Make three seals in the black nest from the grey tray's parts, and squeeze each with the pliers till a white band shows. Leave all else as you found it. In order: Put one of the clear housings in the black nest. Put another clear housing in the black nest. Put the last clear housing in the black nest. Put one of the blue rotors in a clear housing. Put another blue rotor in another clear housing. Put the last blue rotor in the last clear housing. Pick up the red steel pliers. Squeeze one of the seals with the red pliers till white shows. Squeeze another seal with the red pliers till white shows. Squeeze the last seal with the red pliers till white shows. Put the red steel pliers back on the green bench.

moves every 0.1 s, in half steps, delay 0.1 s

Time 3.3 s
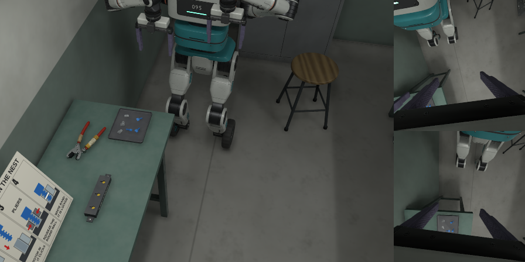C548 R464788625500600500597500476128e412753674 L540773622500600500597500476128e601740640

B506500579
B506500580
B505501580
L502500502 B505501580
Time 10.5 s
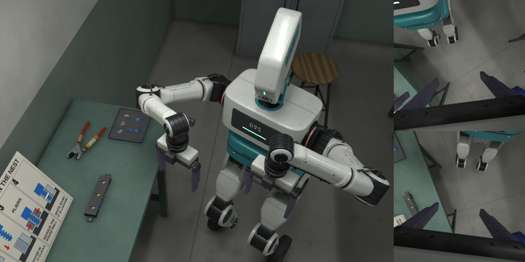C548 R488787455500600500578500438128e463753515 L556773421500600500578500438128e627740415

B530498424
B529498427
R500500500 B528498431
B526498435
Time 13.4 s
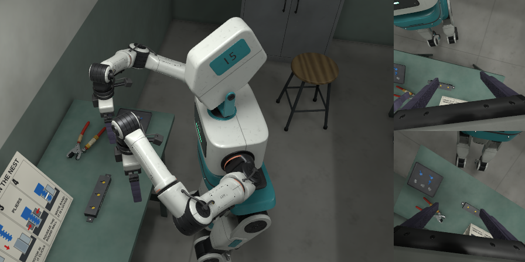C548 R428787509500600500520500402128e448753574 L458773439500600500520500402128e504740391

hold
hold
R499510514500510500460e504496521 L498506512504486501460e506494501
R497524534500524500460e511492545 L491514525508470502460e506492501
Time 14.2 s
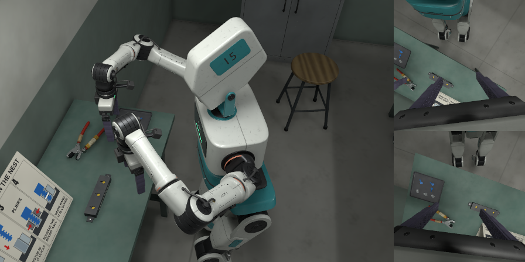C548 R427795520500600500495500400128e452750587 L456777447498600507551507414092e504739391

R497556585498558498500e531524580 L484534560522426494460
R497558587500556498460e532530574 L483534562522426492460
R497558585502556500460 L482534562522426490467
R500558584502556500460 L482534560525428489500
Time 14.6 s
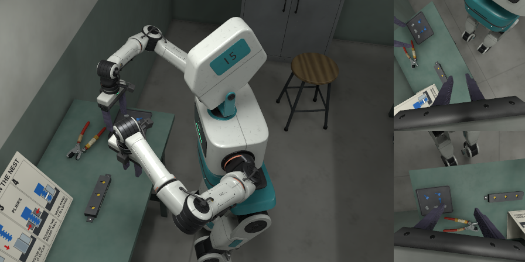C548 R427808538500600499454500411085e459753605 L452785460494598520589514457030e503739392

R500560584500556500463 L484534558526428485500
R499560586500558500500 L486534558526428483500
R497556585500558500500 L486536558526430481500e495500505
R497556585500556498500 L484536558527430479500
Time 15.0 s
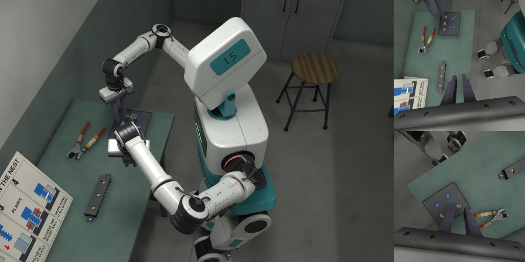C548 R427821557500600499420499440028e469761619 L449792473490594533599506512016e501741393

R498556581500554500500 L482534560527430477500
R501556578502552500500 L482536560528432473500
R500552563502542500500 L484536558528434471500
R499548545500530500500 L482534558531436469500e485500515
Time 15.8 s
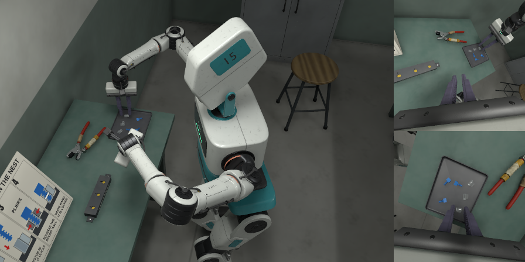C548 R426842581500600500400500492028e482772631 L441808500483581556535452580016e494741400

L487528546527452469500
R500500500 L490522539522462474500
L493516527516472479500
L494512519511480486500
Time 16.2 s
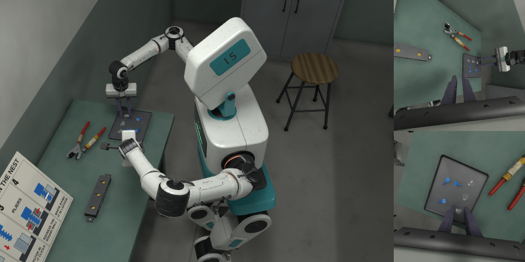C548 R426843581500600500400500492028e482772631 L439815510480573565492433574016e489741406

L496506511508488491500
L498502508505494495500
hold
hold
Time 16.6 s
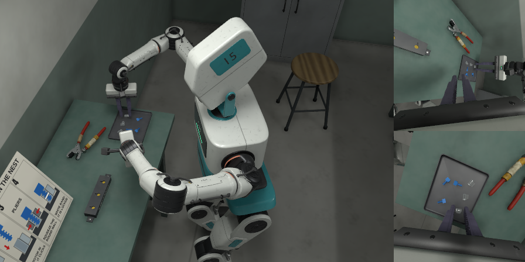C548 R426843581500600500400500492028e482772631 L438816513479571568479429567016e487741407

hold
R500512502
R501522504500498500500
R502522502
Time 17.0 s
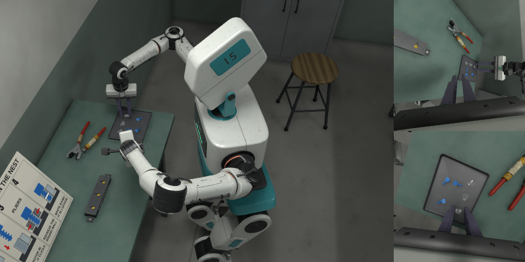C548 R426845581500600500400500492028e482772631 L438816513479571568478429567016e487741408

R500516500
R500512500
R500508502
hold
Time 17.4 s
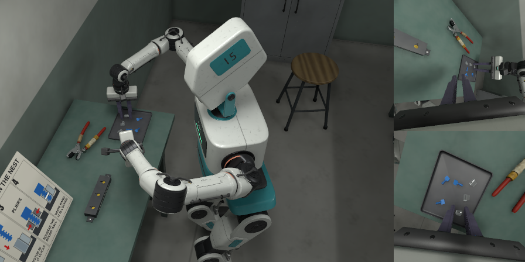C548 R426848582500600500400500491028e482773631 L438816513479571568478429567016e487741408

hold
R500500500500500500472
hold
hold
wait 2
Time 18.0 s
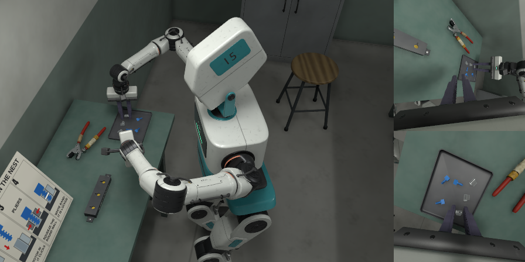C548 R426849582500600500400500491019e482773631 L438816513479571568478429567016e487741408

hold
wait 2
R500480498
R500460492498502500500
R502452470492516490500 L500500500
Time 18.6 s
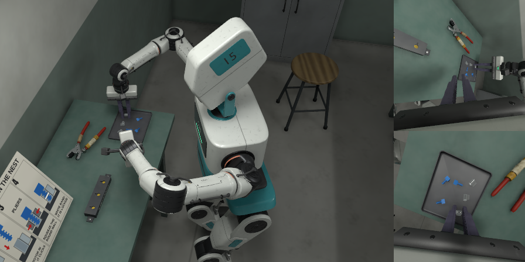C548 R426846581500600500400500491018e482773631 L438816513479571568478429567016e487741408

R505456444487530481500
R505466424484538476500
R505474415483542472500e452486464
R506476411486544469500e451484460 L500500500
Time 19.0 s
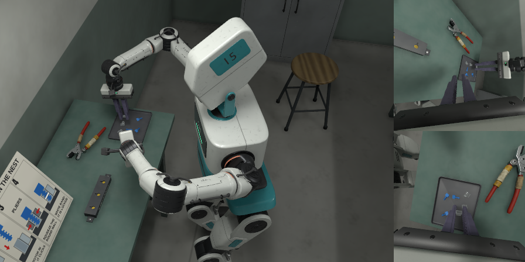C548 R427837568513599489402514514018e476770627 L438816513479571567478429567016e487741408

R506476409486544469500e453490458
R504478411488542467500e456496456
R501478414491542465500
R503476413493540464500
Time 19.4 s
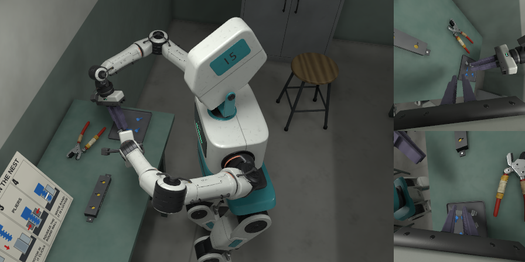C548 R428832549531591473418540542018e465768617 L438816513479571567478429567016e487741408

R505478413493540462500
R505480415496538460500
R504480417498536461500
R504480427499530463500
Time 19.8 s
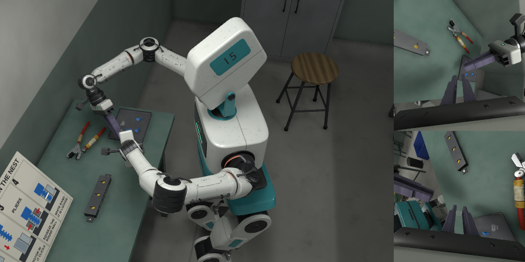C548 R429827530547578459449562560018e456770606 L438816513479571567478429567016e487741408

R506482442498524469500
R504486458498516477500
R502492470501510484500
R500496482502508490500
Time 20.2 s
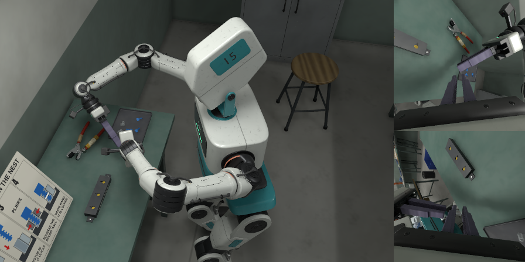C548 R430823518555567451474570566018e452772598 L438816513479571567479429567016e487741408

R500498488499504494500e496494491
R501498496498502498500e498496498
Re502498502
R500502500
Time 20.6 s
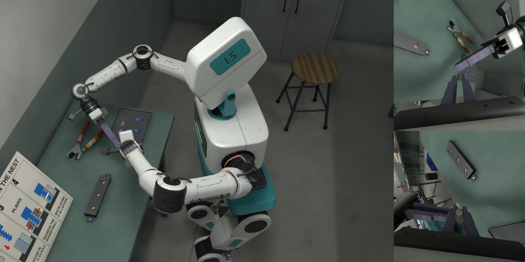C548 R430823516556565449479571567018e451772596 L438816513479571568478429567016e487741408

hold
L500502502
L496512511
L494522521
L493524523
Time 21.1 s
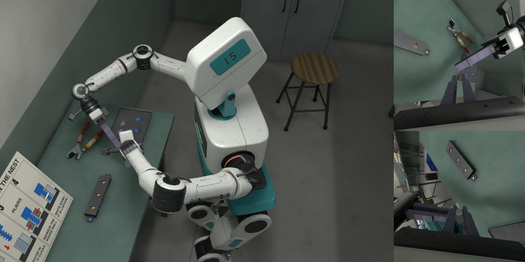C548 R430823516556565449478571567018e451772596 L437817514479571568478429567016e486741409

L494522519
L495514513
L498508510
L499504504
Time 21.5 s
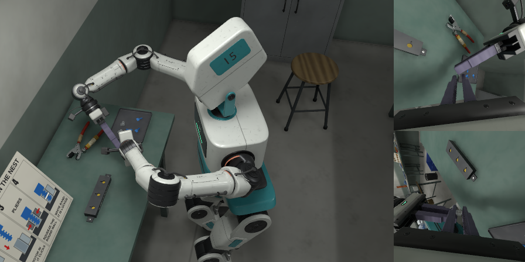C548 R430823516556565449478571567018e451772596 L436822519479571568478429567016e483743413

hold
hold
L500500500500500500484
hold
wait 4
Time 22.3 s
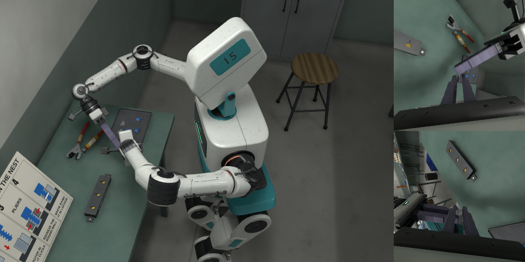C548 R430823516556565449478571567018e451772596 L436822519479571568478429567016e483743414

hold
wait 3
R500498502500500500514
R500498502500500500510
hold
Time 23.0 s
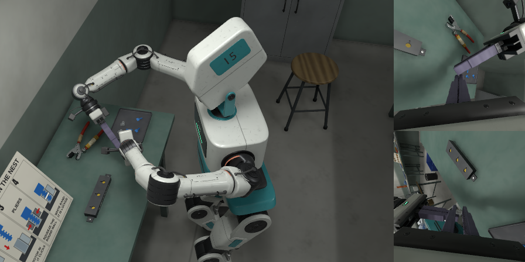C548 R430823516556565449479571567018e451772596 L436822519479571568479429567001e483743414

R500500500
R493494505 L503504495497504504500
R483482515 L507512485494510509500
R480478527496490509500 L502516480486522518500
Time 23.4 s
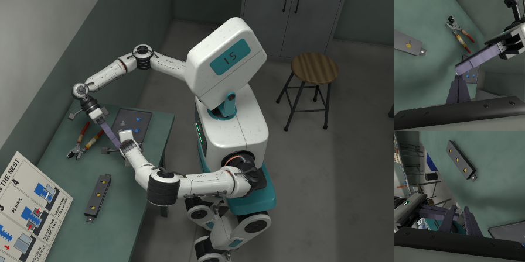C548 R429823517556565449479571567028e451772596 L436823519479571567480430568001e483743414

R487490536489474526500 L492512480478538530500
R491504543482462539500 L483508482474550538500
R497512546479454545500 L479508482471558541500
R501516545478448547500 L478508479469562543500
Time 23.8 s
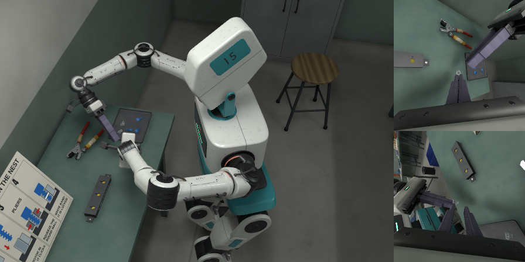C548 R426820524552571453456570556028e452770599 L435826515481576562513440579001e482746412

R501516545480444547500 L478508479467566540500
R501516545483442545500 L478510479470568539500
R499516545483442544500 L478510479471568535500
R499518545486440540500e519496526 L478508479471568533500e486512520
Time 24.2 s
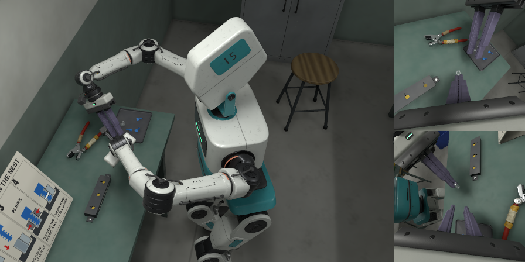C548 R426824534543581461417553519028e456771606 L430827510484584552566470569001e479752413

R499516547488438538500 L477508481473570533500e487508522
R499514547490436539500 L478510479473572531500
R499514545493436537500 L480510480474574527500
R499514545493436533500 L480506480474574525500
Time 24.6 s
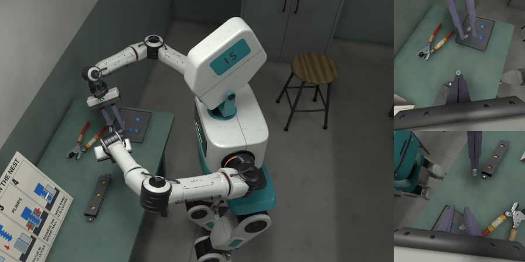C548 R426827544533590470407525473028e461771613 L425830505487591541596501528001e476755418

R501516545496434532500 L478508477475576524500
R501516547498432530500 L478506477476576520500
R501516547500430529500 L480508480476578518500
R501518547503430527500e522498521 L478508479476578516500
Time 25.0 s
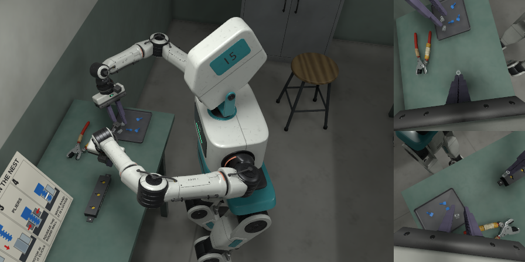C548 R426830554521596480429501430028e466772618 L420831500491595529594518469001e473758423

R501518547503430525500e526500524 L478508479477578514500
R501516545506430522500e524504521 L477508481479580512500
R501516545508430520500e526504522 L477508481480580508500
R500518541509436518500e525504519 L478508479480580506500
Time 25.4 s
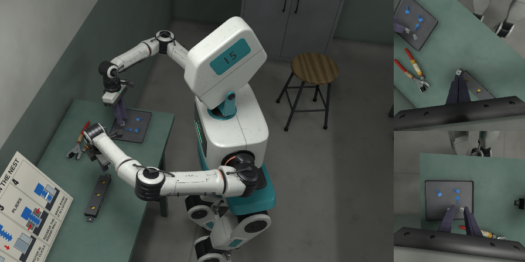C548 R426834564510599491475494403028e472772624 L415833496495598517557516420001e471761431

R501522535509446514500e523502517 L480506480481580504500
R502528523507464507500e514506511 L481510482484574501500
R500528510504484503500 L483518482486562499500
R500524502 L488524487490544500500
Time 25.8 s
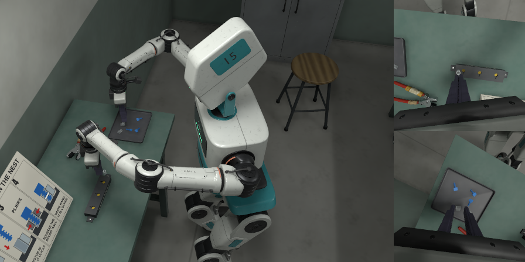C548 R426839572501600499516499401028e477773627 L411835492500600505502505400001e469764440

R500518500 L495530495494522501500
R500510500500500500500 L498528498
L500520500
R500500500 L500510500
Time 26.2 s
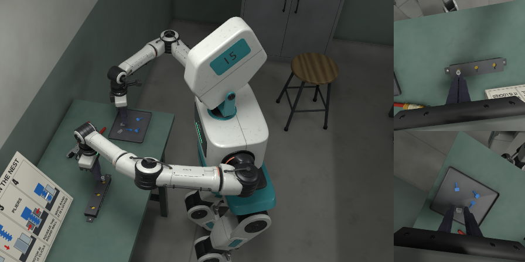C548 R426843572501600500518500402028e477775627 L409840490500600500481500402001e468767444

L500504500
hold
hold
hold
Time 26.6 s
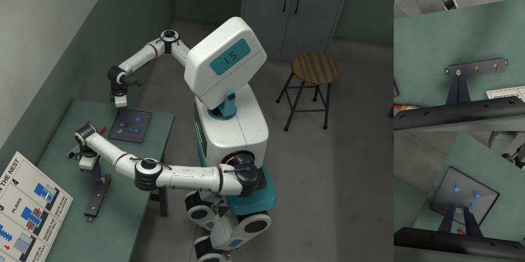C548 R426843572501600500518500402028e477775627 L409842490500600500482500402001e468768444

R500512500 L500502500
R502522500 L500504498
R502522500 L500506498
R500516500 L500506500
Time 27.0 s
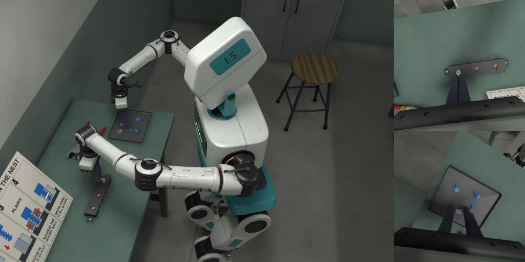C548 R426846572501600500518500402028e477775627 L410842490500600500482500402001e468768443

R500512500 L498508500
R500508500 L498508500
R500504500 L500506500
R500502500 L500506500
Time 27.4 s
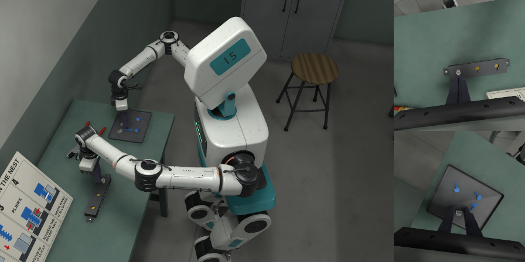C548 R426849572501600500518500402028e477776627 L409844490500600500482500402001e468769443

hold
R500500500500500500472
hold
hold
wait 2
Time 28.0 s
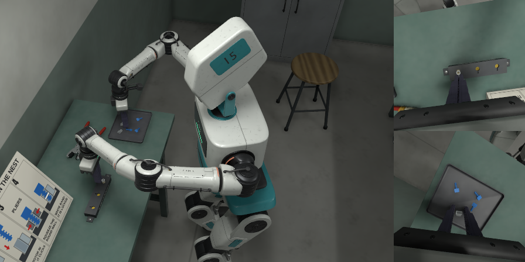C548 R426849572501600500518500402023e477776627 L409844490500600500482500402001e468769444

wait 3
L500504500500500500515
hold
hold
L500502500
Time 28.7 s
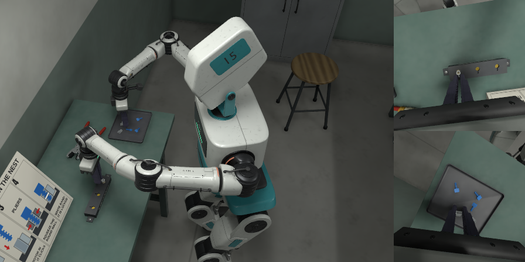C548 R426849572501600500518500402018e477776627 L409844490500600500482500402016e468769444

hold
hold
L500488500
L500468500
R500490500 L504454503504486501500
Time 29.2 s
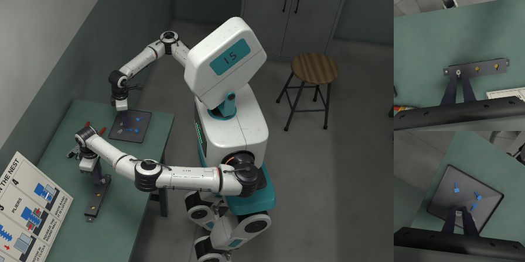C548 R426849572501600500518500402018e477776627 L409843490500600500482500402016e468769443

R500470498 L509450508508462502500
R502458490498512498500 L516460511512442500500
R502458478495534493500 L521474516516428499500e508474459
R501466465493552486500 L523484519519422498500
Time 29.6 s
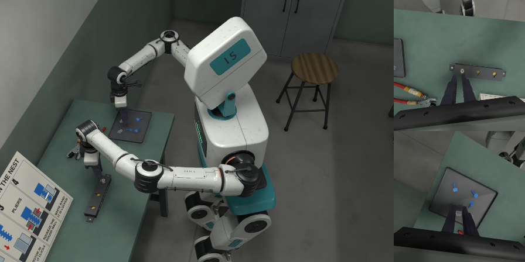C548 R426842571502600499510499401018e477775627 L412833492498600506514507401016e469763439

R502476458491562482500 L523486519519420496500
R506484452492566480500e474492478 L521486518522420492500
R504488452492568478500e476490479 L523486519523420488500
R502488451495568476500 L523484519523420486500
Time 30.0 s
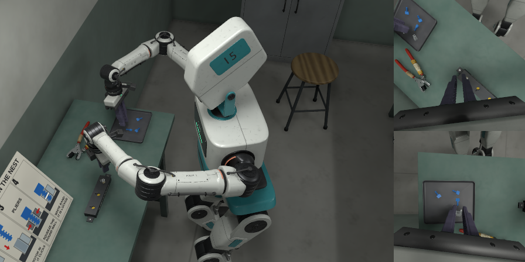C548 R427837561513599489463495407018e471773623 L417830496494598519568518429016e471759429

R504486452497568475500 L523484519524422484500
R504484452499568473500 L523484519524424482500e515484466
R504484452502566470500 L521486518524424480500e516480471
R503486454502564468500 L521486518525424476500
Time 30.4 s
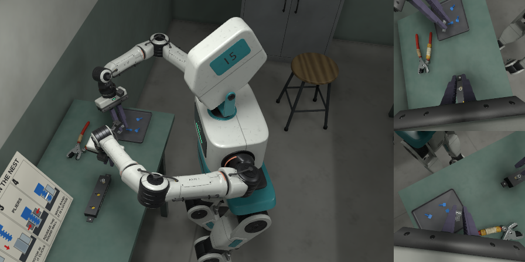C548 R428834551524595479422506438018e466772618 L422827500490594532597516483016e474756421

R501488453504564468500 L521486516526424475500
R504488452507564467500 L523486517526426473500
R504484452509562463500 L523486519528428471500
R504484452512560462500 L521486518529428469500
